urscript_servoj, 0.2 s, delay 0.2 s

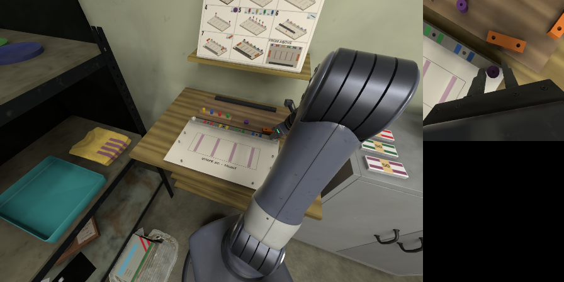R joints 48 25 99 28 44 103, 411 -284 63, 41 2 -91, 17 -98 6, 35. Torso joints 379. Base. Camera 15 131 601, 63 -18 -76, -28 -96 0
servoj([0.8404, 0.4294, 1.7272, 0.4839, 0.7655, 1.7988])
rq_move(174)
set_torso([0.379])
set_base([0.000, 0.000, 0.0000])

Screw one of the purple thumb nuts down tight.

servoj([0.7498, 0.4918, 1.5839, 0.1740, 0.9580, 1.9616])
